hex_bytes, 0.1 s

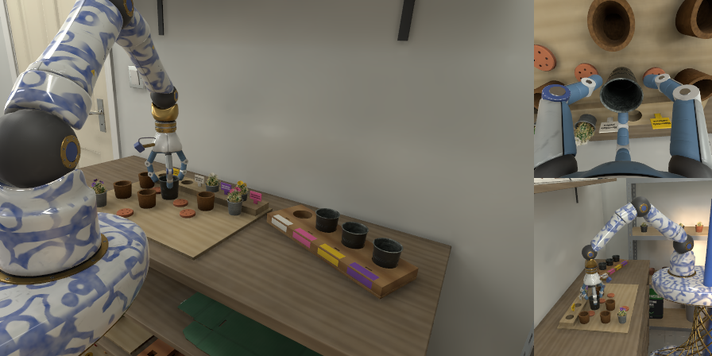R -282 366 988, 0 100 0, -34 0 94, 67, tips 0 -41 147, 36 21 147, -36 21 147. Base. Camera 435, 2 33 94, 100 -5 0

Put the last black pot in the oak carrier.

80080080080080080097380081C8017E97EB8018167EB801800800800
